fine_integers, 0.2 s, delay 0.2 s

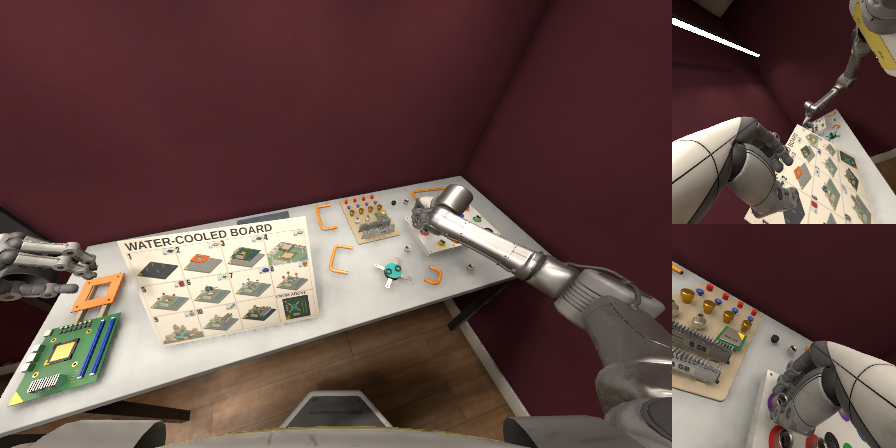R 710 -313 842, 1 0 -100, 100 1 1, 11, tips 16 35 134, 26 63 136, 7 62 136, -11 47 60. L 329 448 1109, 23 -44 -87, -49 72 -49, 29, tips 15 -28 134, 26 -73 135, 7 -74 135, -11 -44 71. Base. Camera 133 1 1458, 68 -1 -73, -1 -100 0
71020,-31304,84214,22004,22286,88,1146,1595,3475,13412,2594,6257,13582,687,6226,13578,-1085,4668,6048,32907,44786,110875,-8502,28176,-7628,2900,1489,-2818,13404,2600,-7297,13534,677,-7379,13538,-1098,-4367,7112,0,0,0

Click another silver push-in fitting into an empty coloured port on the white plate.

71004,-31372,84231,21736,22554,70,1471,1589,3391,13375,2618,6492,13570,686,6421,13555,-1084,4675,6049,32920,44779,110873,-8503,28177,-7624,2931,1489,-2780,13407,2602,-7339,13553,679,-7393,13571,-1101,-4386,7087,-5,-1,-3
